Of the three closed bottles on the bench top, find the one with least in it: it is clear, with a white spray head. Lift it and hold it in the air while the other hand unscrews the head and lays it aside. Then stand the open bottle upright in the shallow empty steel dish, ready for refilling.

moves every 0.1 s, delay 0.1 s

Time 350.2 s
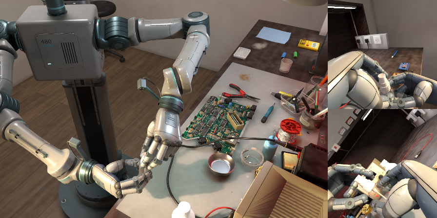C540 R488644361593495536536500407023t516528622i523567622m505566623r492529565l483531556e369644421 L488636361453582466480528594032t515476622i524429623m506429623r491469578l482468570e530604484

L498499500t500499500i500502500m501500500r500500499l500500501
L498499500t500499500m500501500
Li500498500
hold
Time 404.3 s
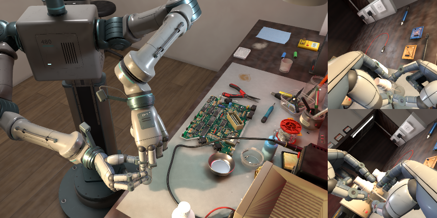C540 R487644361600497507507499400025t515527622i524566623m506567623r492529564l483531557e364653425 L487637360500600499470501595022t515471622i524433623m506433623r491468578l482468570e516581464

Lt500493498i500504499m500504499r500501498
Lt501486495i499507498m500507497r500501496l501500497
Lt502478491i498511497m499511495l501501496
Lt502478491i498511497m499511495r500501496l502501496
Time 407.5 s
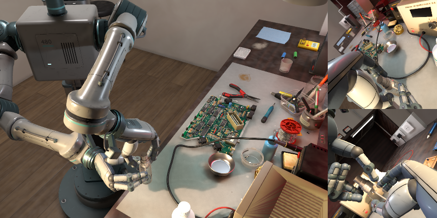C540 R487644361600497507507499400024t517528622i524567623m506567623r492529564l483531557e364653425 L487636361500600499415500447034t515476622i524427623m506429623r492470573l483469564e476577433

L502500500500511500500r499499503
L502500500500530500500l500499502
L501500501500543500500l500499502
L501499501500547500500l500499502
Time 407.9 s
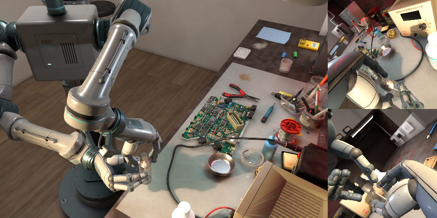C540 R487644361600497507507499400024t517528622i524567623m506567623r492529564l483531557e363653425 L488636360500600500406500467033t515477622i524429623m506429623r491469577l482469569e480574437

L501499500500548500500
L500500500500548500500
L500501500499547500500
L501500500499547500500
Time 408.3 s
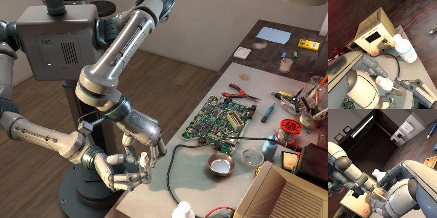C540 R487644361600497507507499400024t517528622i524567623m506567623r492529564l483531557e363653425 L487636361500600500411500546033t515477622i524429623m506429623r491469578l482468570e501571454

L501500500500547500500e541522529
L501501500500548501500
Rt501525490 L502502500500536501500
L502501499500517500500
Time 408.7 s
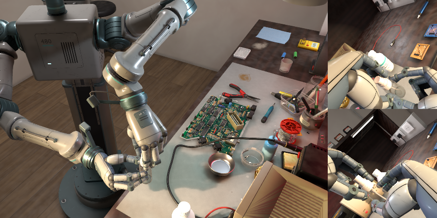C540 R487644361600497507507499400024t516528622i524567623m506567623r492529564l483531557e364653425 L487636361500600500462500593033t515477622i524429623m506429623r491469578l482468570e516580464

hold
hold
hold
L501500501t500495500i500505500m500505500
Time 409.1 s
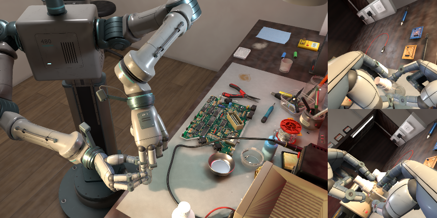C540 R487644361600497507507499400024t515528622i524567623m506568623r492529564l483531557e364653425 L487636360501600500470501596033t515477622i524429623m506429623r491469578l482468570e516581464

hold
L500500501i500506500m500505500
Lt500496500i500506500m500505500
Lt500496500i500501500m500505500
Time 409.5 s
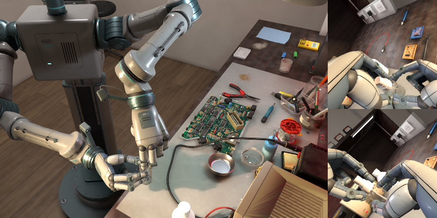C540 R487644361600497507507499400024t515528622i524567623m506568623r492529564l483531557e364653425 L487636361500600500470500595024t515472622i524433623m506433623r491469578l482468570e516581465

Lt500496500
Lt500499500i500503500m500501500
Lt501493498i499508499m500504498r500501498l501500499
Lt502486494i498512497m499508496r501501496l501501496
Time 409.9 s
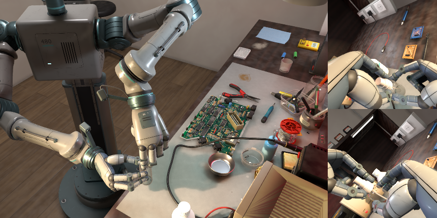C540 R487644361600497507507498400025t514528622i524567623m506568623r492529564l483531557e364653425 L488636361500600500470500595019t515469622i524434623m506436623r491469578l482468570e516581465

Li498510498l502501496
Lt501487495i499509498r500501496l502501496
L500500500t501485494i499511497m500507497r500501496l502500496
Lt501487496i499510498m500506498r500501496l501501496
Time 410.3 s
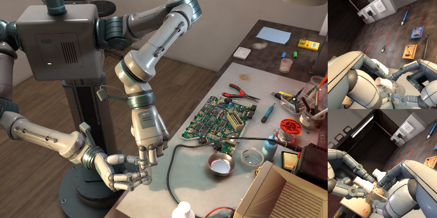C540 R487644361600497507507498400025t514528622i524567623m506568623r492529564l483531557e364653425 L488636361500600500470500595016t515468621i524436623m505438622r492470574l483469565e516581465

Lr500501496l501501496
L500500500500489500500t501487495r500501496l500501496
L500500500500470500500r500501496
L499499500500457500500t502485495i498509498r500501496
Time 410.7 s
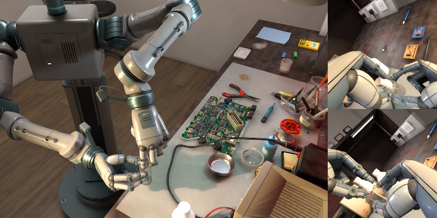C540 R487644361600497507507498400025t514528622i524567623m506568623r492529564l483531557e364653425 L488636361500600500458500591015t514468621i525437623m506438622r492471570l484470560e513577462

L498499500500452500500t504484494i498509498m500507497r500501496l500499498
L499499500500451500500t505483494i498510498m500508497r500500496
L499500500500452500500t505484494i498509498
L499500500501453500500t504485494m500507497r500500497
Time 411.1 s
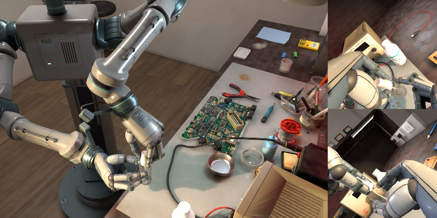C540 R487644361600497507507498400025t514528622i524567623m506568623r492529564l483531557e364653425 L488636361500600499408500540015t514468621i524437623m506438622r492472566l483469557e496570449

L499499501501453500500t504486495r500500497
L498499501501454500500m500506498
Rt505525491m499487495 L499500500501452500500i498508498m500505498r500499498
L499500500500463500500
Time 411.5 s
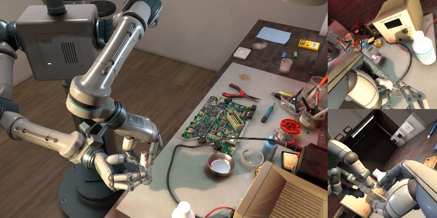C540 R487644361600497507507498400025t514528622i524567623m506568623r492529564l483531557e364653425 L488636361500600499402500479015t515468621i524437623m506438622r492472565l483469557e483572439

L499500500500484500500
Lt502488496i498507498m500503498
L501499502500500500500t502487495i498508498m500504498
Lt502486495i498509498m500505498
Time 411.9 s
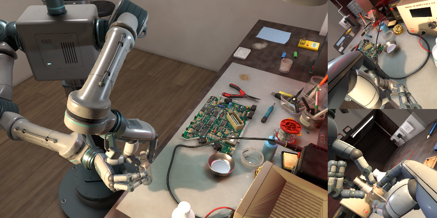C540 R487644361600497507507498400025t515527622i524566623m505567623r492529564l483531557e363653425 L487636361500600499415500448015t515468621i524437623m506438622r492471564l483469557e476577433

Lt503483494i498511498m500507498
Lt501492498i499506499m500503499r500500499
Lt500501500i500499500m500499500r500501500
Lt500502500i500497500m500497500r499500500
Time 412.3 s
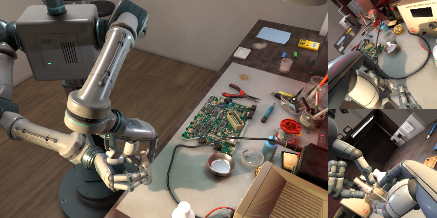C540 R487644361600497507507498400025t515527622i524566623m505567623r492529564l483531557e364653425 L487636361500600499415500447015t515468621i524437623m506438622r492471564l483469557e476577433

L500499500t500504500i500494501m500495500r500500499
Lt500507500i500488500m500493500r500500503l500500502
Li500492499m500494500r500500503l500501505
Lt500504500i500496499m500495500r499498509l499499507
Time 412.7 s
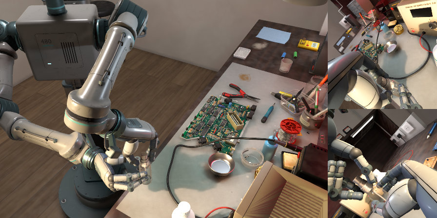C540 R487644361600497507507499400025t516527622i523567623m505567622r492529564l483531557e364653425 L487636361500600499415500447025t515472621i524431624m506433622r492472565l483469557e476577433

Li500502499l500500508
Rt502526490m500489496 Lr499499505l500498508
Lr500499503l500499506
L501500500r500499503l500499505
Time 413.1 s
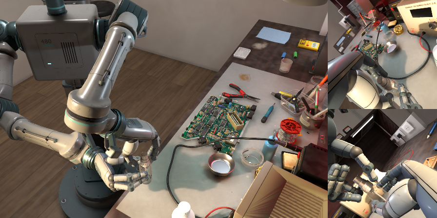C540 R487644361600497507507499400025t516527622i523567623m505567622r492529564l483531557e364653425 L487636361500600499415500448033t515476621i524428623m506429622r492470574l482469566e476577433

L501500499r500499503l500499502
L502500498500511500500l500499502
L502500499500530500500
L501500501500543500500
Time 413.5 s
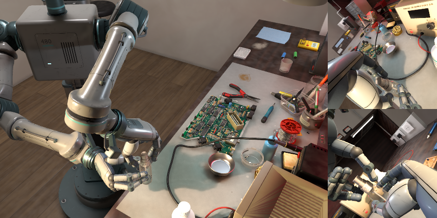C540 R487644361600497507507499400025t515527622i523567623m505567623r492529564l483531557e364653425 L488636360500600500409500459033t515477621i524428623m506428622r492469578l482468570e480574437

L501499501500547499500
L500499500500548500500
L500500499500548500500
L501501500499547500500
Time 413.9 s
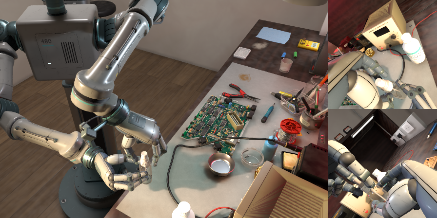C540 R487644361600497507507499400025t515527622i523567623m505567623r492529564l483531557e364653425 L488636360500600500404500529033t515477621i524428623m506428622r492469578l482468570e496570450

L501501500500547500500
L501500500500547501500
L501501500500547501500
L501501500500537500500
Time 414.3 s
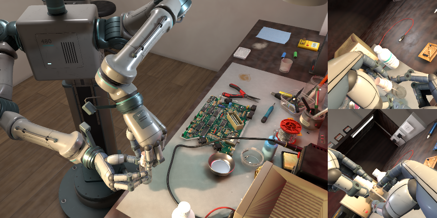C540 R487644361600497507507499400025t515527622i523567623m505567623r492529564l483531557e364653425 L488636360500600500440500580033t515477621i524428623m506428622r492469578l482468570e509574459

Rt501526490 L502501500500517500500
hold
hold
hold
